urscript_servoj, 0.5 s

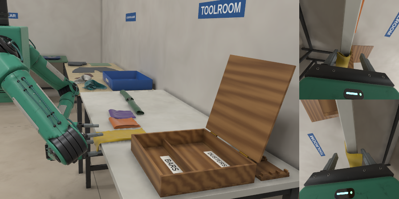R joints 42 34 -114 111 -61 -91 22, 451 -92 847, 99 16 1, 1 -1 -100, 76. L joints 46 24 -118 108 -55 -96 21, 449 28 849, 98 -18 0, 0 0 100, 73. Torso joints 704. Base. Camera 273 -1346 1378, 30 92 -24, 95 -30 4
servoj([0.7341, 0.5870, -1.9891, 1.9379, -1.0716, -1.5919, 0.3810]) # right
rq_move(79) # right
servoj([0.7946, 0.4111, -2.0535, 1.8852, -0.9683, -1.6832, 0.3620]) # left
rq_move(86) # left
set_torso([0.704])
set_base([0.000, 0.000, 0.0000])

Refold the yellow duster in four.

servoj([0.7114, 0.5889, -1.9956, 1.9597, -1.0940, -1.6143, 0.3620]) # right
rq_move(104) # right
servoj([0.7736, 0.4124, -2.0615, 1.9068, -0.9906, -1.7075, 0.3430]) # left
rq_move(105) # left
